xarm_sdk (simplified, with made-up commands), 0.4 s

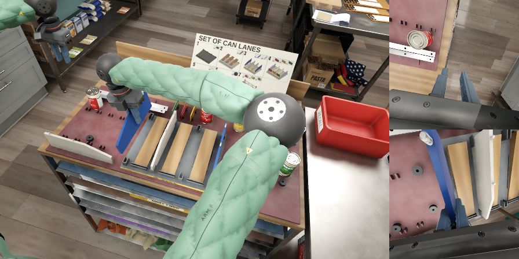R 630 148 118, 4 -27 -96, 22 -94 27, 8. L 687 532 196, 0 0 -100, -23 97 0, 26. Camera 190 -282 756, 60 27 -75, 48 -87 7
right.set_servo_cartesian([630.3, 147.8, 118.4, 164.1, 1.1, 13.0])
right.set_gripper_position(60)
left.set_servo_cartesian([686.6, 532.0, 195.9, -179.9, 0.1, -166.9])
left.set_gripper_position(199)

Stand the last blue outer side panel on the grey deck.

right.set_servo_cartesian([632.7, 148.0, 74.6, 164.1, 0.4, 13.0])
right.set_gripper_position(0)
left.set_servo_cartesian([687.3, 533.0, 194.7, -179.8, 0.0, -166.9])
